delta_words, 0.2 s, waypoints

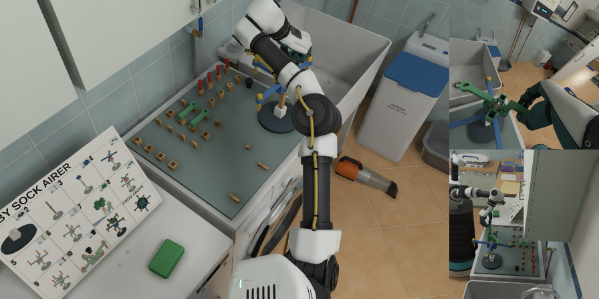R 205 717 908, 1 99 17, 100 -2 5, 9, tips 15 33 124, 24 58 125, 6 57 126, -10 43 56, -22 41 51. Base. Camera 1901, 0 79 62, 100 0 0

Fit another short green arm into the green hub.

R right 0 tipaway 0 close 9t501512497i499495498m500493497r500499501l501499501 B500500500
